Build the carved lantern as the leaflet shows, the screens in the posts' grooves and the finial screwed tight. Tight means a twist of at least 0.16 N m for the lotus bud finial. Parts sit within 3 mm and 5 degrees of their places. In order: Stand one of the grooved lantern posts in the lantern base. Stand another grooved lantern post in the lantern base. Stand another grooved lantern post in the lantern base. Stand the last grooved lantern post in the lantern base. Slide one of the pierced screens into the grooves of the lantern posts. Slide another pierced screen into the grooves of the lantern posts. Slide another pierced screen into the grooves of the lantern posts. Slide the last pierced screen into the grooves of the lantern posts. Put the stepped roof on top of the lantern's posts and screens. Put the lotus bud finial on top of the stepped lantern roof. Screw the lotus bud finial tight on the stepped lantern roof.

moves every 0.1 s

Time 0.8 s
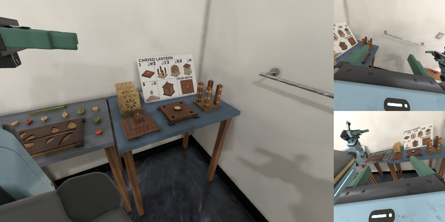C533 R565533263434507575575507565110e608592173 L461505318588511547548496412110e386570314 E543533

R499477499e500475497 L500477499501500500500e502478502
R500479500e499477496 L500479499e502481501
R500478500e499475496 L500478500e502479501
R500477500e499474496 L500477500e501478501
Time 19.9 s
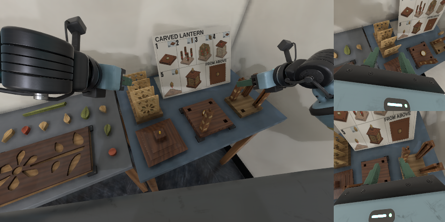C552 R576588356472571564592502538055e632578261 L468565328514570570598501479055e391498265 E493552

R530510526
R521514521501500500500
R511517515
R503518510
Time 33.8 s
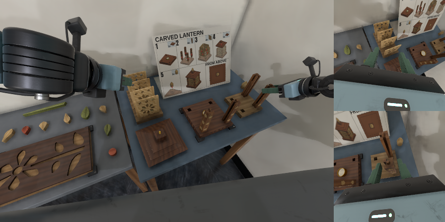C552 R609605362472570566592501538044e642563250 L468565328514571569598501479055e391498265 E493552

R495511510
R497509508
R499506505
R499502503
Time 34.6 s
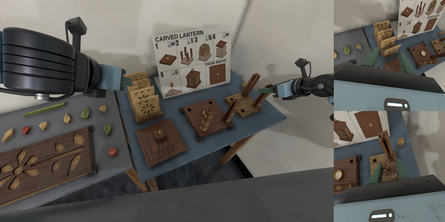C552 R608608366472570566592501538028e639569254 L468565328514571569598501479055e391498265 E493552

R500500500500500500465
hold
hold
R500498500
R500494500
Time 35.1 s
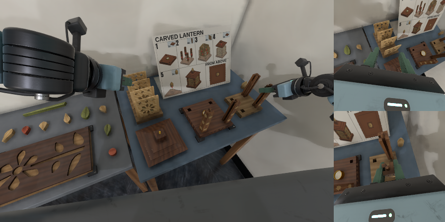C552 R608607366472570566592501538024e639569254 L468565328514571569598501479055e391498265 E493552

R500487500
R500482500
R498479500500499500500
R495479500500497500500
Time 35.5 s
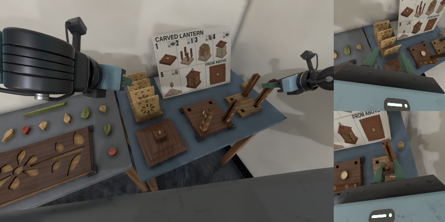C552 R607600366471570565592501539024e640566254 L468565328514571570598501479055e391498265 E493552

R490483500500493500500
R485488500500489500500
R480494501500485500500
R477498501500483501500
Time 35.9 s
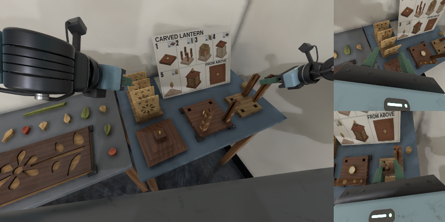C552 R600595366460570559583501555024e638567257 L468565328514571570598501479055e391498265 E493552

R475500500500482501500
R475500499500481500500
R475500499500481500500
R475500499500482500500
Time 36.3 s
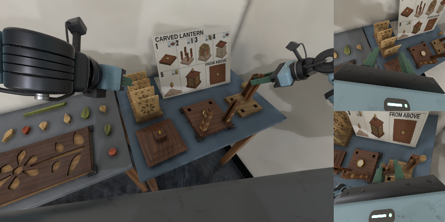C552 R589595365445570546565501576024e633572264 L468565328514571569598501479055e391498265 E493552

R475500499500482500500
R475499499500482500500
R475500499500482500500
R476500499500482500500
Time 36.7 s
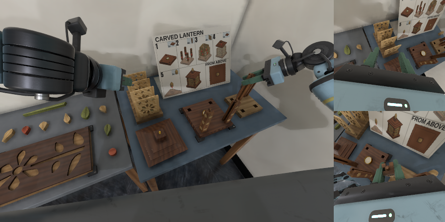C552 R579595365435570530542500591024e627574273 L468565328514571569598501479055e391498265 E493552

R476500499499481500500
R476499499500481500500
R477499499500482500500
R477500498500482500500
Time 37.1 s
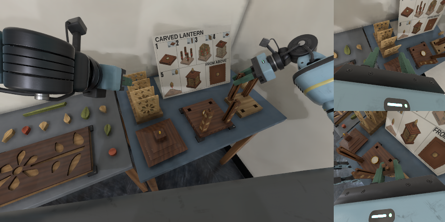C552 R569595364430570510515501599024e618574283 L468565328514571569598501479055e391498265 E493552

R477500498500482500500
R477500499500482500500
R477500499500482500500
R477500498500482500500
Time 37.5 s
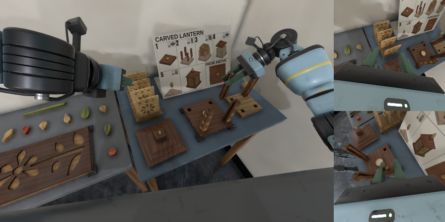C552 R559595364429570491488501599024e608572292 L468565328514571569598501479055e391498265 E493552

R479500498500482500500
R480501499500483500500
R484504499500486500500
R488508499500490500500
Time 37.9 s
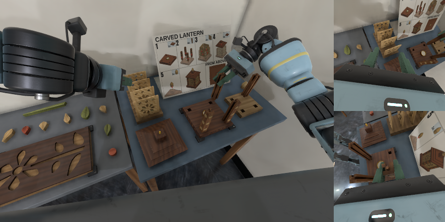C552 R551596363434570475465501594024e597568300 L468565328514571569598501479055e391498265 E493552

R493511499500494500500
R497512500
R500510500
R500507500
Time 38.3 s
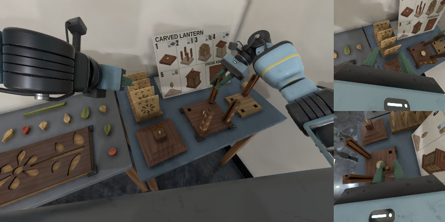C552 R550601363434570473462501593024e594568301 L468565328514571569598501479055e391498265 E493552

R500504500
hold
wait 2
R500500500
R500501500501499499500
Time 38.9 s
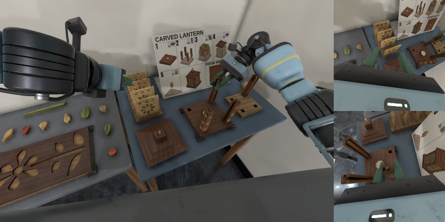C552 R550601363435570473462501593024e594569301 L468565328514571569598501479055e391498265 E493552

R500503501
R500504501
R500505500
R500506500
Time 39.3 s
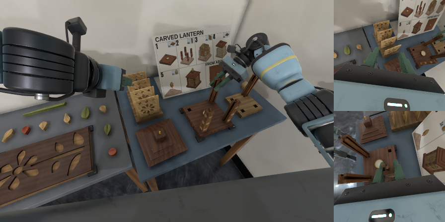C552 R550603363435571473461500592024e593569301 L468565328514571569598501479055e391498265 E493552

R500506500
R500505500
R501505500
R501505500
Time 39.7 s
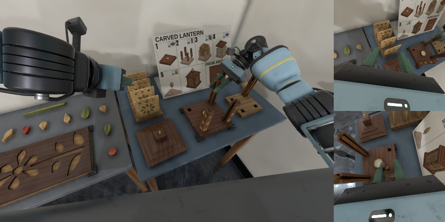C552 R550606363435571473461500592024e593570301 L468565328514571569598501479055e391498265 E493552

R500505500
R500504500
hold
hold
R500500500
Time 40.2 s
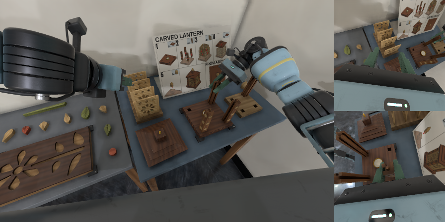C552 R550606363435571473461500592024e593570302 L468565328514570570598501479055e391498266 E493552

hold
hold
hold
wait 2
R500501500500500500521
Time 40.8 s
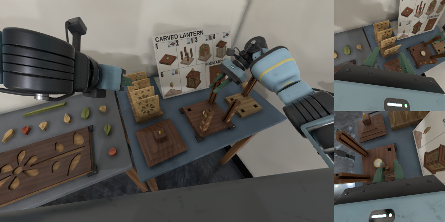C552 R550606363435571473461500592024e593570301 L468565328514571569598501479055e391498265 E493552

hold
hold
hold
R500497500
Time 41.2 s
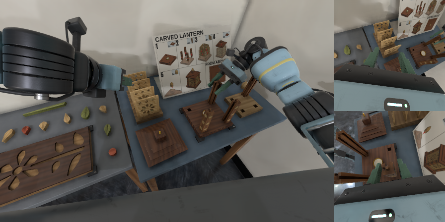C552 R550606363435571473461500592045e593570301 L468565328514571569598501479055e391498265 E493552

R501494501
R503489502
R504483502
R506478502500501500500
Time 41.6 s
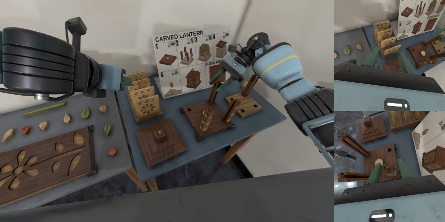C552 R551602364435571473462500592045e594568302 L468565328514571569598501479055e391498265 E493552

R508474503500502500500
R510476503500504500511
R512481503500507500500
R515488503500511500500
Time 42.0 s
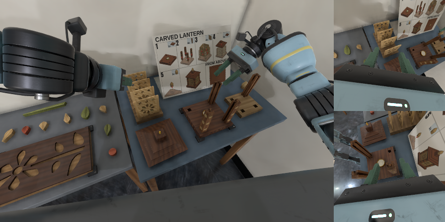C552 R555592365434571477468500595056e598564301 L468565328514571569598501479055e391498265 E493552

R518494503500515500500
R520498503500518500500
R520498503500519501500
R521499503500519501500
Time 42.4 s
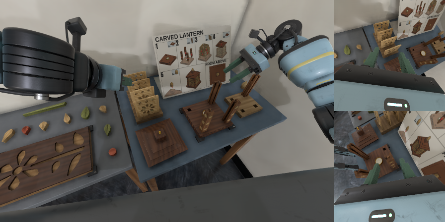C552 R563590366430571495492500600056e608568294 L468565328514571569598501479055e391498265 E493552

R521499503500519500500
R521499503500519500500
R521499503500519501500
R521500503500519501500
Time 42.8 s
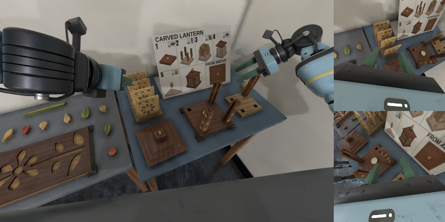C552 R572590368431570515521500598056e618570285 L468565328514571569598501479055e391498265 E493552

R521499503500519500500
R522499503500519500500
R522499503500518500500
R522499503500519500500
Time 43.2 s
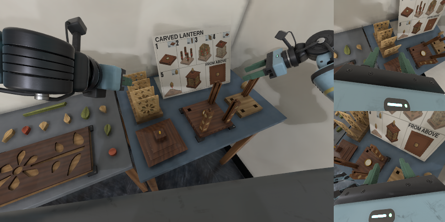C552 R581589369437570533547500588056e626570276 L468565328514571569598501479055e391498265 E493552

R523499503500519500500
R523500502500518500500
R523499502501519500500
R523499502501519500500e511497483
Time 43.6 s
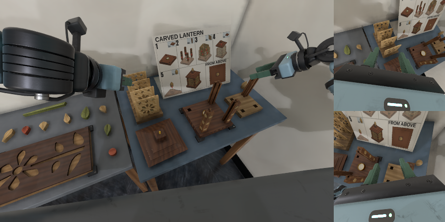C552 R591589370449570550570500571056e633568268 L468565328514571569598501479055e391498265 E493552

R523499502500519501500
R522500502500518501500
R521502502500517500500
R518505503500515500500
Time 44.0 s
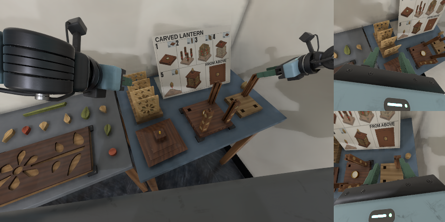C552 R601589371463569562587501550056e636566262 L468566328514571569598501479055e391498265 E493552

R513510504500512500500
R507516505500508500500
R502518507
R499517506
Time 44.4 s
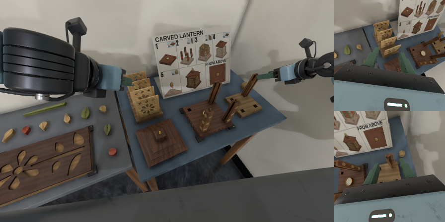C552 R605595373471569566592501538056e636568262 L468566328514571569598501479055e391498265 E493552

R499512504
R499507502
hold
hold
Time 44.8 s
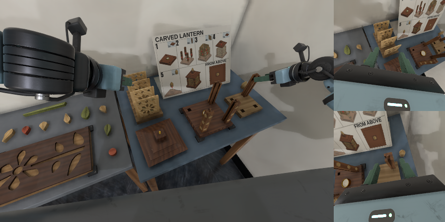C552 R604598375471569566592501539056e635570263 L468565328514571569598501479055e391498265 E493552

hold
R500502502500501500489
R499504504
R497508507
R495510510
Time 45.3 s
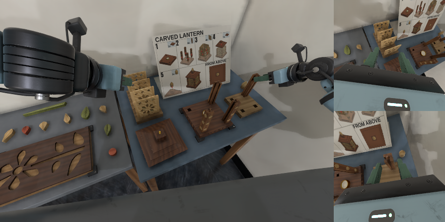C552 R604600376472569567593501538045e634571264 L468565328514571570598501479055e391498266 E493552

R494512512
R495512513
R495512513500500499500
R495511511
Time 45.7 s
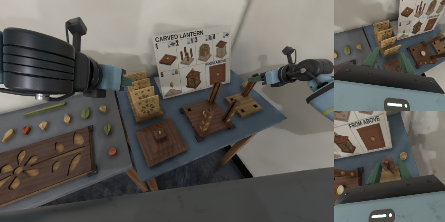C552 R601605382472569567593501538045e629575269 L468566328514571569598501479055e391498265 E493552

R496509508
R499505506
hold
hold
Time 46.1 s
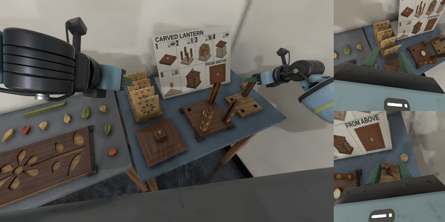C552 R600608384472569567593500538045e627576271 L468566328514571569598501479055e391498265 E493552

R500500500500500500460
R500500500500500500460
R500500500500500500465
hold
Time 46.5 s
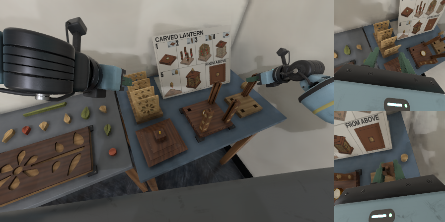C552 R600608384472569567593500538024e627576271 L468566328514571569598501479055e391498265 E493552

hold
R500497500
R500493500
R500487500
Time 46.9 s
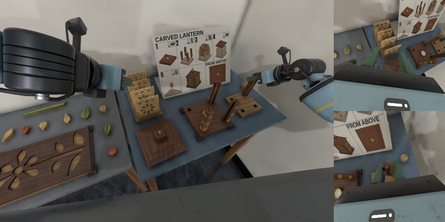C552 R600606384472569567593500538024e627576271 L468566328514571569598501479055e391498265 E493552

R500482500
R497479498500499500500
R494479495500497500500
R489483490500493500500
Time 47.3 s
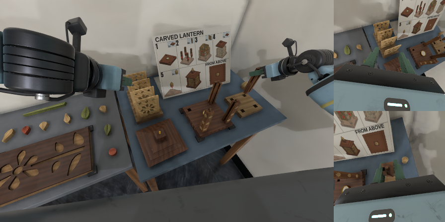C552 R598597383470569566591500541024e628573272 L468566328514571569598501479055e391498265 E493552

R483488485500489500500
R477493480500485500500
R473496477500482501500
R471499475499482501500
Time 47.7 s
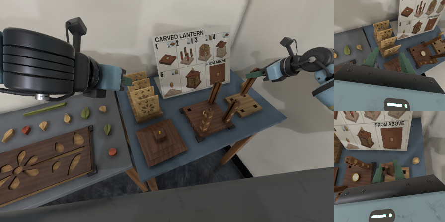C552 R588595374456569557580500560024e631572269 L468566328514571569598501479055e391498265 E493552

R471499474500482500500
R471498473500481500500
R471498473500481500500
R471499474500481500500
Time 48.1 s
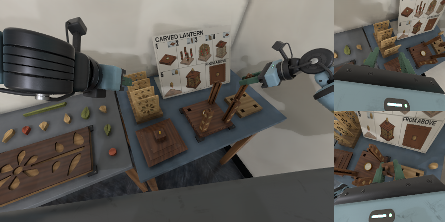C552 R576594362443569544560500580024e632572267 L468566328514571569598501479055e391498265 E493552

R472500475500481501500
R471499478500481501500
R468499483500481500500
R466499489499482500500
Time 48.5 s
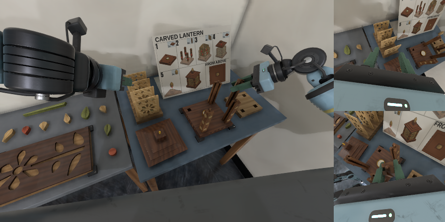C552 R563594353433569526536500593024e630574269 L468565328514571570598501479055e391498266 E493552

R466500494499482500500
R465501498500481500500
R464501500500481500500
R465500500500482500500
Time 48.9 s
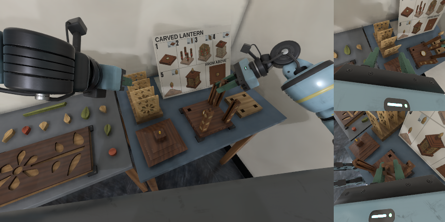C552 R547594352428569506509500600024e619577280 L468566328514571569598501479055e391498265 E493552

R465500500500482499500
R465501500500482499500
R465501499500482500500
R467501500500483500500
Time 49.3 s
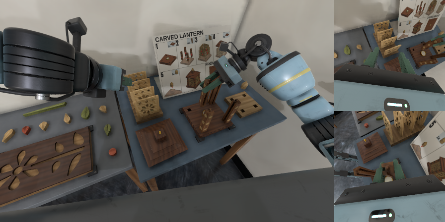C552 R533594352430570487481500598024e606577291 L468566328514571569598501479055e391498265 E493552

R468502500500484500500
R474505500500487500500
R481509500500490500500
R490511500500494499500
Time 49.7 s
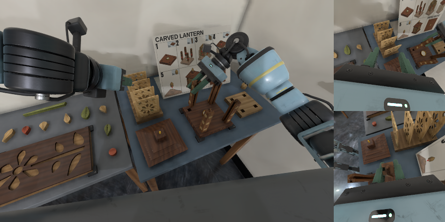C552 R523597352434570474464501593024e594576298 L468566328514571569598501479055e391498265 E493552

R495512500500497500500
R499510500
R500507500500500500500
R500503500
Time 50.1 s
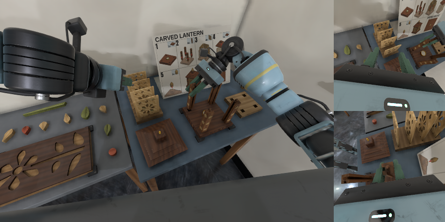C552 R522601352434570473462501593024e592577299 L468566328514571569598501479055e391498265 E493552

R500501500
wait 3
R501501499
R501502498
R501504498500499500500
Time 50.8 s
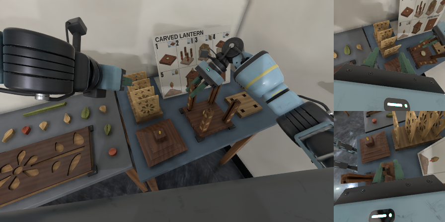C552 R522601352434570473463501593024e592577298 L468566328514571569598501479055e391498265 E493552

R500505499
R500506500
R500505500
R500506500
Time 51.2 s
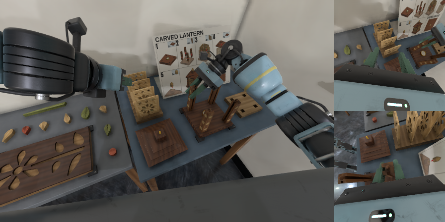C552 R522603352434570472462501592024e592578298 L468566328514571569598501479055e391498265 E493552

R501506500
R501505500
R500505500
R500505500
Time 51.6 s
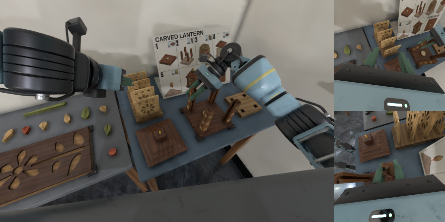C552 R522606352434570472462501592024e592579298 L468566328514571569598501479055e391498265 E493552

R500505500
R501504500
hold
R500500500
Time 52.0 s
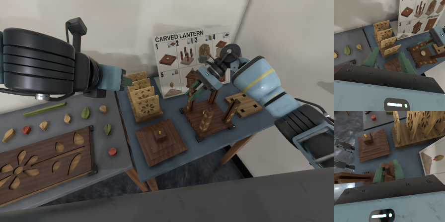C552 R522606352434570472462500592024e592579298 L468566328514570570598501479055e391498266 E493552

hold
hold
hold
hold
hold
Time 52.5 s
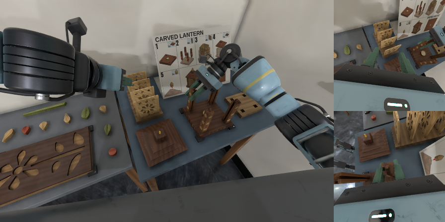C552 R522606352434570472462501592024e592579298 L468566328514571569598501479055e391498265 E493552

R501500500500500500521
hold
R500500500
hold
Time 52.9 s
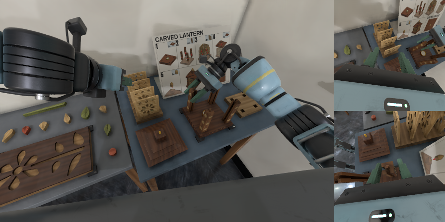C552 R522606352434570472462501592045e592579298 L468565328514571570598501479055e391498265 E493552

R500498500
R501495500
R503490501
R505483502
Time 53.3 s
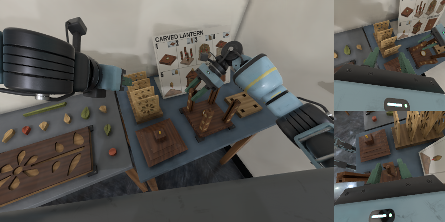C552 R523603352434570472462501592045e592578298 L468565328514571569598501479055e391498265 E493552

R506477503500501500500
R507473504500502500500
R508470505500504500511
R509469506500507500500
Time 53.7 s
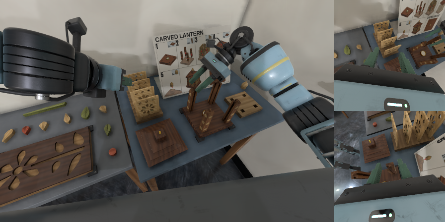C552 R526591354433570476466500594053e594573299 L468566328514571570598501479055e391498265 E493552

R511469507500511500500
R512470508500515500500
R512470509500518500500
R512470509500519500500
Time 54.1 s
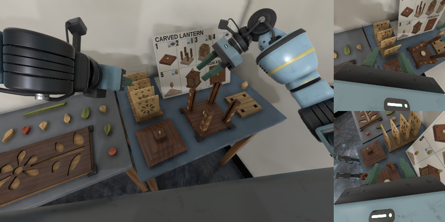C552 R531578357430570492489500599056e601569298 L468566328514571569598501479055e391498265 E493552

R512470509500519500500
R513470509500519500500
R513471509500519500500
R513470510500519500500
